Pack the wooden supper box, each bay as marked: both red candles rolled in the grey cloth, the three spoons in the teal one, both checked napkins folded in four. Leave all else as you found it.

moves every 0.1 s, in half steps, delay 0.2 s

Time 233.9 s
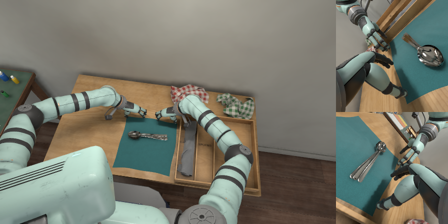C561 R507733367499600500402499518071t512498604i518581606m503581605e563671304 L469733372502600500400502498070t512502604i518419605m504419605e393665331

R500506500 L502506498500516502500
hold
R500496498500500500500 L498496498
hold
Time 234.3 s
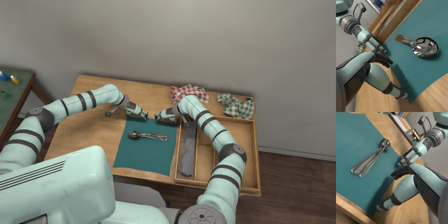C561 R507736367499600500401499513075t512495604i518583606m503583605e561672304 L470736372501600500401501512075t512504604i518416605m504417605e397667331

R498496498
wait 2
R500496498
R502496498
hold
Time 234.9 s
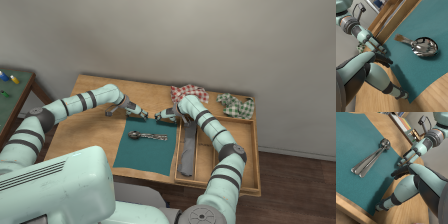C561 R507736367499600500401499513075t512495604i518583606m503583605e561672304 L470736373500600500401500512075t512504604i518416605m504417605e397667331

hold
hold
R500508498 L498508498
R500518498 L498516498
R498518498 L500518498
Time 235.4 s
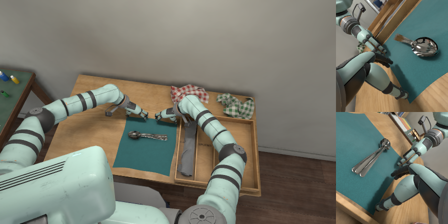C561 R507736368499600500401499513075t512495604i518583606m503583605e561672304 L470736373500600500401500512075t512504604i518416605m504417605e397667331

R500514498 L500514498
R500508498 L500506498
hold
hold
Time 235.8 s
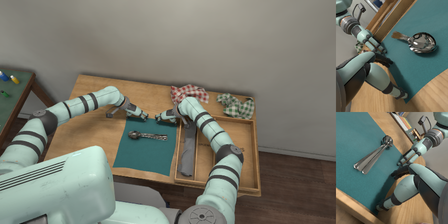C561 R507740368499600500401499513075t512495604i518583606m504583605e559674304 L470740373501600500401501512075t512504604i518416605m504417605e399669330

Rt501503500i500499499m500498500 Lt501498501i499502500m500502501
Rt501506501i500498500 Lt501493501i499503500
Rt501516501i500492501m500494500 L500502498t501488501i499506501m500504500
R498500498t501523501i500487502m500491501 Lt501482501i500509501m500506500
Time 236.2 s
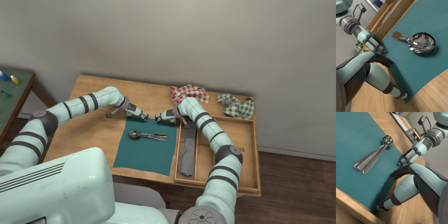C561 R507740368499600500401499513073t512496604i518581605m503583605e559674304 L470740373501600500401501512073t512504605i518418606m504417605e399669330

Rt501523500i500487501m500491500 L500502498t501480500i500511501m500508500
R498502498t501519499i500488500m500492500 L502502498t501477498i500513500m500510500
R496504498t501510498i500492498m500493499 Lt501483498m500508500
R496504500t500506498i500491498m500491499 L504504498i500510499m500508500
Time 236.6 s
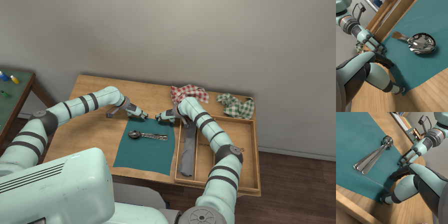C561 R507740368500600500401500513043t513517605i518571607m503574605e558674304 L470740373500600500401500512047t513486605i517428606m504425605e400669331

R496502500t500501499i500493499m500493500 L504502498t500497499m500507500
R496502500t500496500i500498499m500498500 L504502496t500504500i500505499m500503500
R494500497t500493501 L504502496t499509501i500502499
R494500497t499486501i500507500m500507501 L504502498t499516501i500495500m500495500
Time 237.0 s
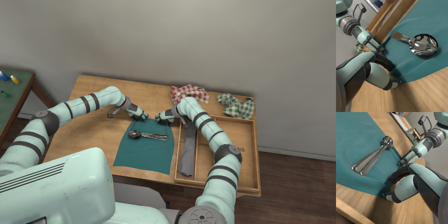C561 R506740368499600500401499513032t513521604i518565605m503565605e558674305 L472740372501600500401501512031t514477603i517433606m504433605e401670330

R494500499t500491501i500502501m500501501 L504502498t499510501i500499500m500500501
R494500499t500489501i500503501m500503501 L504502496t499512500i500497500m499497500
R494502499t500494500i500498500m500499500 L504502496t500507501i500501500m499501501
R494502499 L504502498t500506500
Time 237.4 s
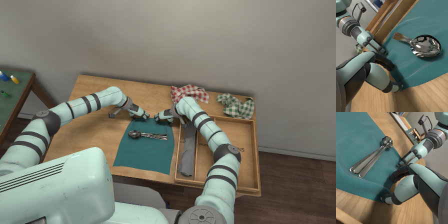C561 R504740368499600500401499513044t513511605i518569606m503568605e557674305 L473740372501600500401501512043t513488604i517432605m504432605e402669331

R494502497t500501500i500497500m500498500 L504502498t500499500i500503500m500502500
Rt500507500i500497500 L502502498t501490500i500505500
R496500500t501519498i500491499m500495499 L502502498t501478497i500511498m500504499
Rt502529494i500484497m500492498 Lt502470493i500517496m500508498
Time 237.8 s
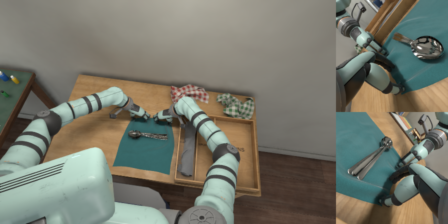C561 R503740368499600500401499513045t512509605i518566605m503566605e556674305 L474740372500600500401500512044t513491604i517434605m503434605e403669331

Rt502525494i499485497m500491498 Lt502477495i500513498
R500500498t501512497i500492498m500493499 Lt501492499i500505500m500506500
Rt500499501i500498500m500496501 Lt499503502
Rt499494503i500500501 Lt499507503i500498501m500503501
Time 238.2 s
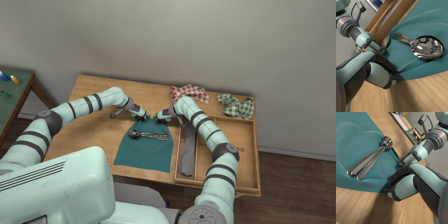C561 R503741368499600500401499513007t514535600i517552603m504557603e556674305 L474741372500600500401500512007t514465600i517448603m503441603e403670331

Rt499493503i500501501 Lt499506502m500503501
Ri500501501 Lt499505502i500498501m500502501
Rt500496502i500501501 Lt500504501i500498501
Rt500497501i500501501m500498501
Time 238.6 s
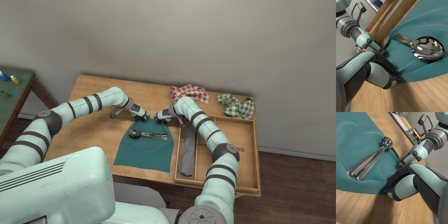C561 R503740368499600500401499513013t513529603i517553604m503556604e556674305 L474740372501600500401501512015t513472603i517446604m503443605e403670331

Rt500497501 Lt500503501
hold
Li500499501
Rt500503499i500498499m500497499 Lt500498500i500502500m500503500
R500500498t501512496i500491497m500494498 L500500498t501488497i500508498m500506499
R500498498t502522491i500485495m500491497 L500498498t502478491i500514495m501510497
R500496500t503522490i499485494m500491497 Lt503476489i500516494m501511497
Rt502516492i499488495 Lm500509497
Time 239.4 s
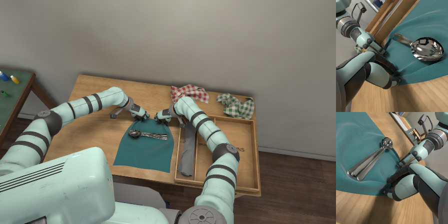C561 R503740368499600500401499513005t514533602i518550604m503552604e556674305 L475740372501600500401501512007t513468603i517450604m503445605e403670331

Rt502515493i499487495m500496499 L500496498i499513495
Rt503516492m500497499 Lt502483491i498514494m500505498
R498496498t503516492i500485494m500497499 Lm500505498
R498494498t503516492i499484493m501496499 L498494496t502482491i498515493m501506498
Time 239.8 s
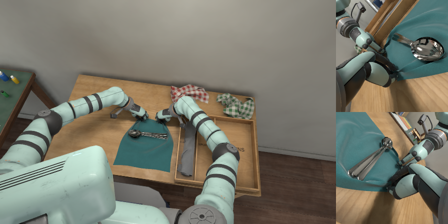C561 R503740368499600500401499513000t513539600i517548604m503544602e556674305 L475740372500600500401500512000t514462601i519452604m503452603e403669331

R499488494 L499488494
R499480492t504515492 L499480492
R499472490m500495499 L499472490t503481491i498515494m500506498
R499470488m500495498 L497468490m500506498e483480509
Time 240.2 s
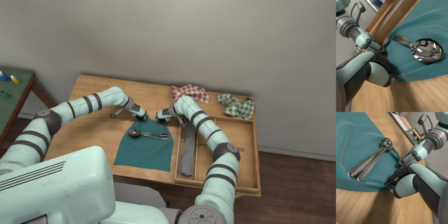C561 R502739368500600500401499513000t512542600i520545604m504544602e558673305 L475739372500600500401500512000t513462601i519453604m504453603e401668331

R497472488t504515492i497486494 L499472488t503481490m500507497e487480509
R499478492i497485494m500495498 L499478492t504480490i499517493
L498488496t504480489i499517492m500507497
Rt504516492 Lt504479489
